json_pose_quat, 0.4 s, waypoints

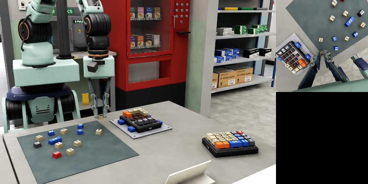R 481 148 57, 0 0 -100, -23 -97 0, 15. Camera 1341 -91 385, -88 38 -28, 40 92 0
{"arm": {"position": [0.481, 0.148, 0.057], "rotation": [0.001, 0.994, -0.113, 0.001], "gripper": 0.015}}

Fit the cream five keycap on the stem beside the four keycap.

{"arm": {"position": [0.496, 0.221, 0.076], "rotation": [0.001, 0.902, -0.431, 0.003], "gripper": 0.011}}
